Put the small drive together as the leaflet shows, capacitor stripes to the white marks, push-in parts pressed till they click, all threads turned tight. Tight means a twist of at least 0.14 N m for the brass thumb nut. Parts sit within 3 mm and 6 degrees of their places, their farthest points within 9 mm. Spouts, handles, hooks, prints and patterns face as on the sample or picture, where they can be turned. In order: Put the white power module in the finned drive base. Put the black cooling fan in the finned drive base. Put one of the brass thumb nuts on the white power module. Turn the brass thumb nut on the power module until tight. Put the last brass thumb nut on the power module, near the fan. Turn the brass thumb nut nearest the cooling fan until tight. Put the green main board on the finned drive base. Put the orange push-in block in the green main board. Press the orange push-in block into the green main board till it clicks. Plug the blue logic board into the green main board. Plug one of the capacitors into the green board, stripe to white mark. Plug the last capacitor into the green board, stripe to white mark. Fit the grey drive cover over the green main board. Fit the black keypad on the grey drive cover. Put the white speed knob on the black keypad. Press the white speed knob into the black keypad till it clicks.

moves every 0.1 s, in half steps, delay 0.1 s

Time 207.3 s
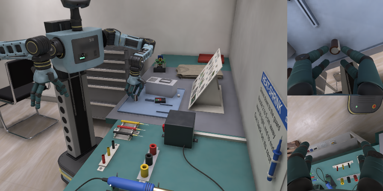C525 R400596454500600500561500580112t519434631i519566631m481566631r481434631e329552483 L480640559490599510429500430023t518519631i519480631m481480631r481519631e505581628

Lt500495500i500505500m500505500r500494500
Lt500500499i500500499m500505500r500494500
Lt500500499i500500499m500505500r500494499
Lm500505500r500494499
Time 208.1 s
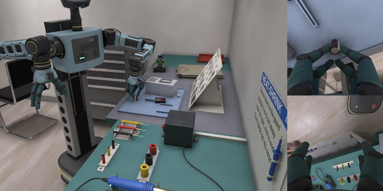C525 R400596454500600500561500580112t519434631i519566631m481566631r481434631e329552483 L480640559490599510429500430021t518518631i519480631m481491631r481507631e505581628

Lt500495499i500508498m500508497r500492497
Lt500483493i500526488m500524485r500476485
Lt500473485i500540475m500536470r500463470
Lt500471483i500542471m500539466r500461465
Li500543470
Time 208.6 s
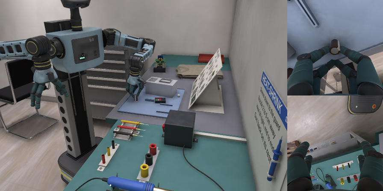C525 R400596454500600500561500580112t519434631i519566631m481566631r481434631e329552483 L480640559490599510429500430016t518515630i519482630m481495630r481504630e505581628

hold
hold
L501480506
L502462514500502498500
L511444541500510498500
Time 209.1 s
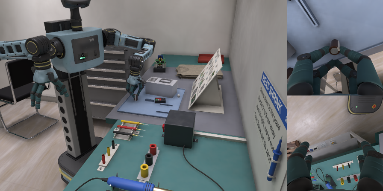C525 R400596454500600500561500580112t519434631i519566631m481566631r481434631e329552483 L480638559490599510429500430016t518514629i519482630m481495630r481504630e505580628

L520436572500518500500
L532438602500528500500
L537442621500532502500
L539450633502536500500
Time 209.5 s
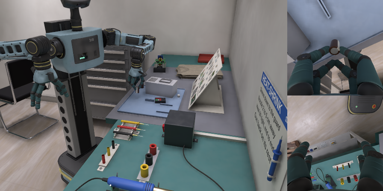C525 R400596454500600500561500580112t519434631i519566631m481566631r481434631e329552483 L484630569492599510422500437016t518514629i519482630m481495630r481504630e506577636

L542456637502536500500
L542462639502538500500
L543466641502538502500
L541470641502538502500
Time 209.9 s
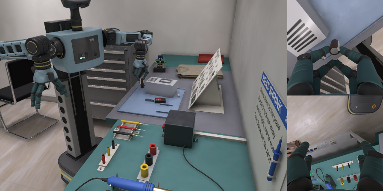C525 R400596455500600500561500580112t519434631i519566631m481566631r481434631e329552482 L492622593494599511410500456016t518514629i519482630m481495630r481504630e500570663

L541472643502538502500
L541474643502538500500
L543474643502538500500
L543476643502538500500e387472597
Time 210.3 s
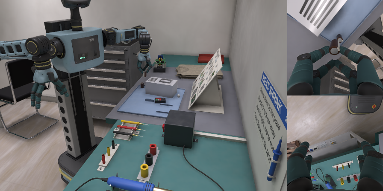C525 R400596455500600500561500580112t519434631i519566631m481566631r481434631e329552482 L499618615497599512403500475016t518514629i519483630m481495630r481504630e485564683

L543478643502538500500e384480581
L541480643502538500500
L541482643502540500500
L541484645502540500500
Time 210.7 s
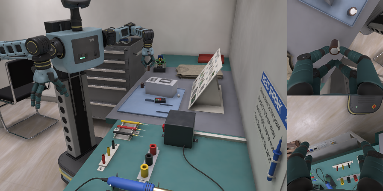C525 R400596455500600500561500580112t519434631i519566631m481566631r481434631e330552482 L506615637499599513400500495016t518514629i519483630m481495630r481504630e467561695

L543484645502540500500
L543486645502538500500e417494522
L543488645502538500500e428498516
L541490645502538500500e437502513
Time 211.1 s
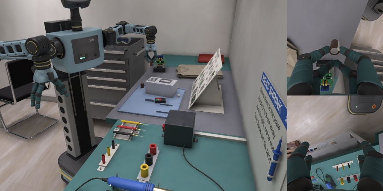C525 R400596455500600500561500580112t519434631i519566631m481566631r481434631e330552482 L513612659502599513401500516016t518514629i519483630m481495630r481504630e452560700

L542492647502538500500
L542496647502540500500
L544498647502540500500
L543504645502540498500
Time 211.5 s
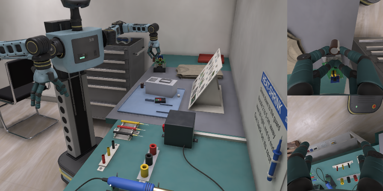C525 R400596455500600500561500580112t519434631i519566631m481566631r481434631e329552482 L520612681504599512407500537016t518514629i519483630m481495630r481504630e446559701

L543508645502538498500e500504500
L540518639502536498500e510512500
L536528626504532497500
L525538595504526499500
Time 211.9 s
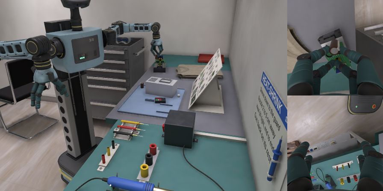C525 R400596455500600500561500580112t519434631i519566631m481566631r481434631e329552482 L527614703507599510416500554016t518514629i519483630m481495630r481504630e447560701

L514542560
L507532531
Lt500473485i500543469
hold
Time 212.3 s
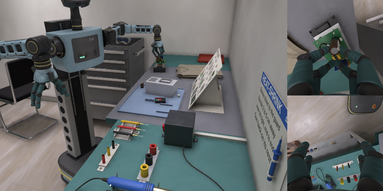C525 R400596455500600500561500580112t519434631i519566631m481566631r481434631e329552482 L529619710508599511420500560016t518514629i519483630m481495630r481504630e449561701

hold
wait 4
L498498498
hold
hold
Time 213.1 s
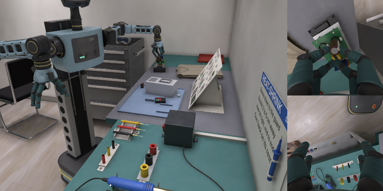C525 R400596455500600500561500580112t519434631i519566631m481566631r481434631e329552482 L529620710508599512420500560016t518514629i519483630m481495630r481504630e449561701

hold
L496504503495504497500
L494508503493506493500
L495512505493506493500
L494514503495504495500
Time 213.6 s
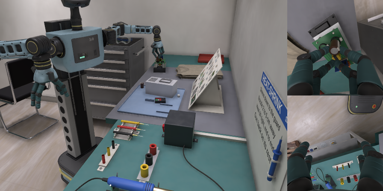C525 R400596455500600500561500580112t519434631i519566631m481566631r481434631e329552482 L529621710511599509421503562016t518514629i519483630m481495630r481504630e447562701

L496516503
L498516500
L500518502
L500520502
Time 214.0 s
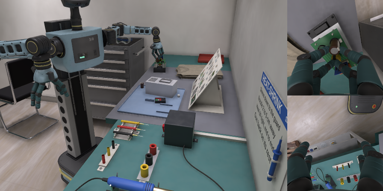C525 R400596455500600500561500580112t519434631i519566631m481566631r481434631e329552482 L529623711512599508422504562016t518514629i519483630m481495630r481504630e446562701

L500522502
L500524502
L503524504
L503524504t501473485i500542471
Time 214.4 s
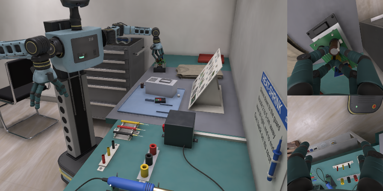C525 R399596454500600500561500580112t519434631i519566631m481566631r481434631e329551482 L529624711512599507422505562015t518514629i519483630m481495630r481504630e447563701

hold
hold
L503512504
L502502502
L502500502
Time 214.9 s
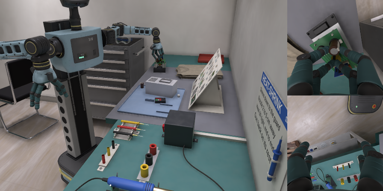C525 R399596454500600500561500580112t519434631i519566631m481566631r481434631e329552482 L529624711512599507422505562015t518514629i519482630m481495630r481504630e447563701

Lt500479489i500534480m500531477r500468476
L500500502t500492497i500513495m500512494r500488494
Lt500501500i500499500m500499500r500501500
Lt500503500i500497500m500497500r500503500
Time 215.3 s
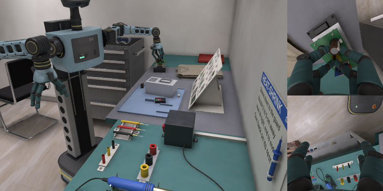C525 R400596455500600500561500580112t519434631i519566631m481566631r481434631e329552482 L529624711512599507422505563018t518515629i519481630m481493630r481505631e447562701

Lt500504500i500495500m500496500r500505500
Lt500510501i500491500m500485500r500517500
Lt500510501m500485500
Lt500504501i500498500r500516500
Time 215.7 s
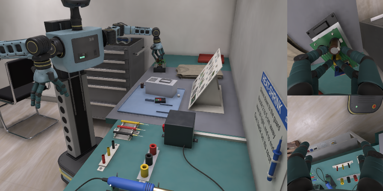C525 R400596455500600500561500580112t519434631i519566631m481566631r481434631e329552482 L529624711512599508422504563031t518523630i519475631m481485631r481514631e447562701

Li500502500m500494500r500507500
hold
hold
L498480500
L500460498
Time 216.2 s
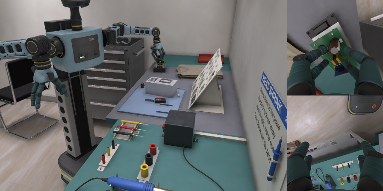C525 R400596455500600500561500580112t519434631i519566631m481566631r481434631e329552482 L529624711512599508422504562033t518524631i519475631m481477631r481524631e447562701

L506448487
L513450469t500502500i500498500m500497500r500502500
L525458435500498500500
L536468404500496500500e537498494
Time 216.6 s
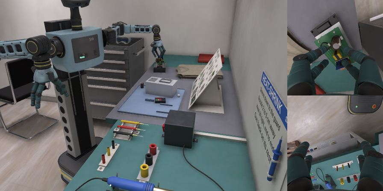C525 R400596455500600500561500580112t519434631i519566631m481566631r481434631e329552482 L530617708512599508422505562034t518525631i519475631m481475631r481525631e448561701

L542478379500494500500e551504491
L539484363500494502500
L532490356500494502500
L524496354500494502500
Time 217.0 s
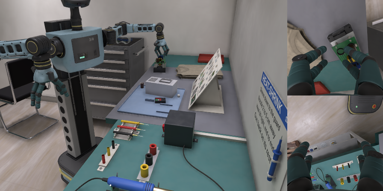C525 R400596455500600500561500580112t519434631i519566631m481566631r481434631e329551482 L536613693511599508420504560037t518526631i519474631m481474631r481526631e454561700

L511500352500492500500
L501504352500492500500
L485506352500492500500
L471508355500492502500
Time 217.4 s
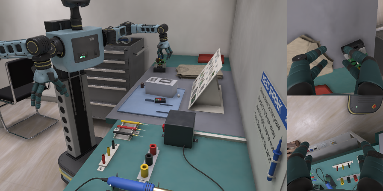C525 R400596455500600500561500580112t519434631i519566631m481566631r481434631e329551482 L539613666510599510418503557037t518526631i519473631m481474631r481526631e466561696

L456512360500492502500
L442516364500492502500
L429520372
L418522378498494502500
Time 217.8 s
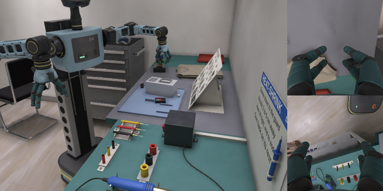C525 R400596455500600500561500580112t519434631i519566631m481566631r481434631e329551482 L532615644509599511415502553037t518526631i519473631m481474631r481526631e474561692

L408524388498494502500
L398526394498492502500
L392532403500492502500
L387538410
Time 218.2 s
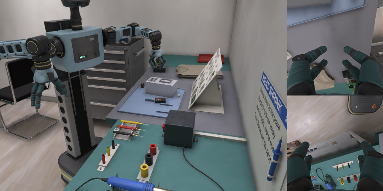C525 R400596455500600500561500580112t519434631i519566631m481566631r481434631e329551482 L520618628508599512414501550037t518526631i519473631m481474631r481526631e478562689

L387546420500494502500
L393554431
L417558451498496502500
L444554471
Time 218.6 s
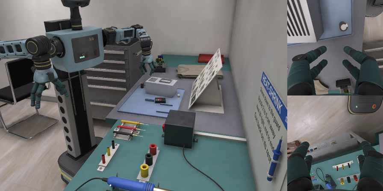C525 R400596455500600500561500580112t519434631i519566631m481566631r481434631e329551482 L501626613508599513412501547037t518526631i519473631m481474631r481526631e487565681

L472538489
L487522496
hold
hold
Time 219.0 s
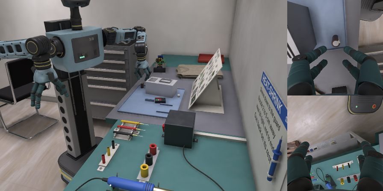C525 R400596455500600500561500580112t519434631i519566631m481566631r481434631e329551482 L496633611507599513411500546037t518526631i519473631m481474631r481526631e489567679

hold
hold
L498514502500498502500
L496528503500496502500
L496538503
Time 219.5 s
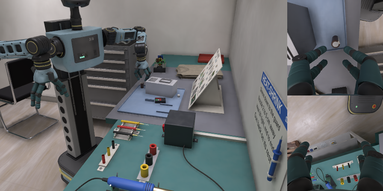C525 R400596455500600500561500580112t519434631i519566631m481566631r481434631e329551482 L496633611506599513411500546037t518526631i519473631m481474631r481526631e489567679

L498536502
L498528502
L498520502
hold
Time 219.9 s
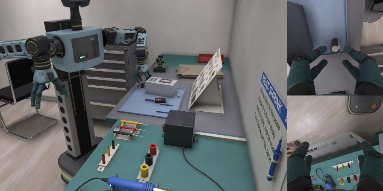C525 R400596455500600500561500580112t519434631i519566631m481566631r481434631e329551482 L495639611505599513411499545037t518526631i519473631m481474631r481526631e489569678

hold
hold
Lt500496500i500504500m500504500r500496500
hold
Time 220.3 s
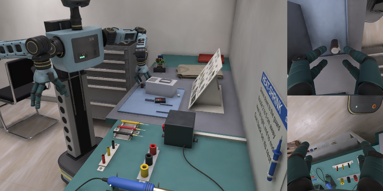C525 R400596455500600500561500580112t519434631i519566631m481566631r481434631e329551482 L495640611506599513411499545036t518526631i519474631m481474631r481526631e489569678

Lt500496500m500504500r500496500
Lt500496500i500504500m500504500r500496500
Lt500496500m500504500r500496500
Lt500496500i500504500m500504500r500496500
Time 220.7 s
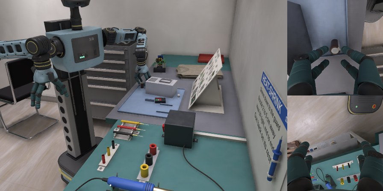C525 R400596455500600500561500580112t519434631i519566631m481566631r481434631e329551482 L495640611506599513411499545025t518520631i519479630m481479631r481521631e489569678

Lt500496500i500504500m500504500r500496500
Lt500496500m500504500r500496500
Lt500501500i500499500m500504500r500496500
Lm500504500r500496500
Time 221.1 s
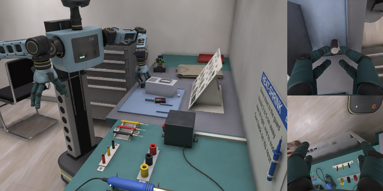C525 R400596455500600500561500580112t519434631i519566631m481566631r481434631e329551482 L495640611506599513411499545021t518517631i519480631m481484631r481516631e489569678

Li500499500m500504500r500496500
Lm500504500r500496500
Lm500504500r500496500
Lt500501500m500504500r500496500
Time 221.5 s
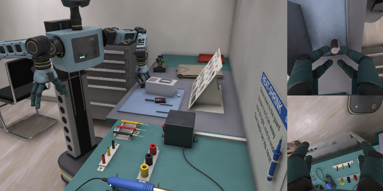C525 R400596455500600500561500580112t519434631i519566631m481566631r481434631e329551482 L495640611506599513411499545023t518519631i519480631m481488631r481512631e489569678

Lm500504500r500496500
Lm500499500r500501500
Lt500488496i500518494m500515492r500484492
Lt500496500i500504500m500504500r500496500
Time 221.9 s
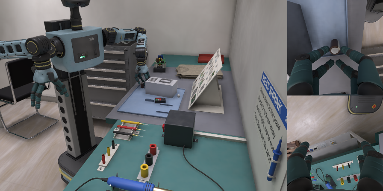C525 R400596455500600500561500580112t519434631i519566631m481566631r481434631e329551482 L495640611506599513411499545020t518518630i519482630m481492630r481507630e489569678

Lt500502501i500498501
hold
Lt500497499i500506498m500504498r500496498
Lt500483493i500525489m500522487r500478487
Lt500473486i500539476m500535473r500465472
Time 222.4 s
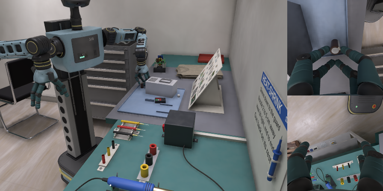C525 R400596455500600500561500580112t519434631i519566631m481566631r481434631e329551482 L495640611506599513411499545019t518518631i519482631m481494631r481506631e489569678

Lt500470483i500542470m500539466r500461466
Lt500472484m500538467
Li500542470
Lt500473485
hold
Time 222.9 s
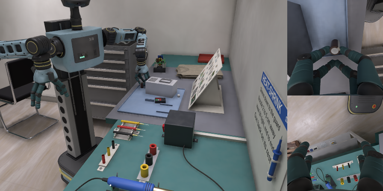C525 R400596455500600500561500580112t519434631i519566631m481566631r481434631e329551482 L495640611506599513411499545016t518515629i519483630m481495630r481504630e489569678

hold
L503484504
L508466509
L527452528
L549446548500502500500
L571446573500504500500e446472552
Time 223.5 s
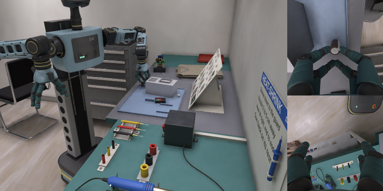C525 R400596455500600500561500580112t519434631i519566631m481566631r481434631e329551482 L496636612505599513411499545016t518515629i519483630m481495630r481504630e488567680

Re502504498 L584448589500506500500e436478554
L588454600500506498500
L587458607500506498500
L582462614500506500500
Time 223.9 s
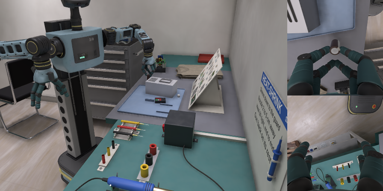C525 R400596455500600500561500580112t519434631i519566631m481566631r481434631e329552482 L511627626506599512412499548016t518515629i519483630m481495630r481504630e476563690

L579464618500508500500
L574466623
L571470628502508498500
L563472631502506498500
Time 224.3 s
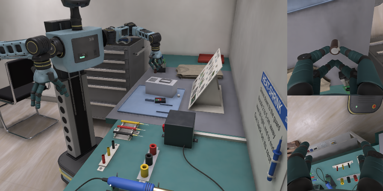C525 R400596455500600500561500580112t519434631i519566631m481566631r481434631e329552482 L522622642506599511414499551016t518515629i519483630m481495630r481504630e470561694

L558474634502508498500e466498514
L550474638e466502514
L544478640502506500500
L537480642502506500500
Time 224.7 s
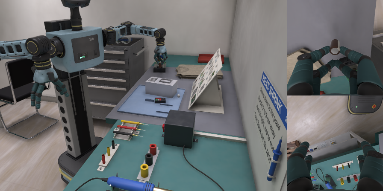C525 R400596455500600500561500580112t519434631i519566631m481566631r481434631e329552482 L532618662507599511416500554016t518515629i519483630m481495630r481504630e463560697

L531484643502508500500
L525488644502508498500
L519492645502508498500
L512500640
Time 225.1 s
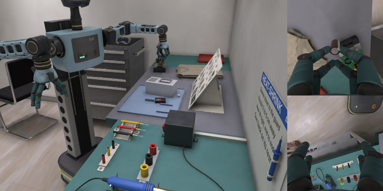C525 R400596455500600500561500580112t519434631i519566631m481566631r481434631e329552482 L538615687507599510418500557016t518515629i519483630m481495630r481504630e459560698

L506510629504506497500
L502520597
L501528563e500508500
L499524531t500473486i500542469
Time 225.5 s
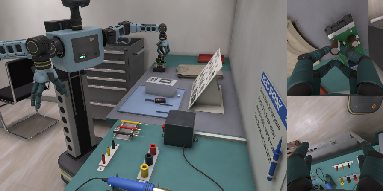C525 R400596455500600500561500580112t519434631i519566631m481566631r481434631e329552482 L540617705508599510420500560016t518515629i519483630m481495630r481504630e459560698

L498514511502500500500
hold
L498500500
hold
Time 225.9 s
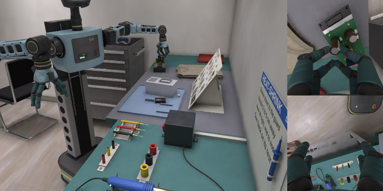C525 R400596455500600500561500580112t519434631i519566631m481566631r481434631e329552482 L540620709508599511420500560016t518515629i519483630m481495630r481504630e459561698

hold
L498504502497506496500
L496510503497510494500
L496514503497510494500
L496516501
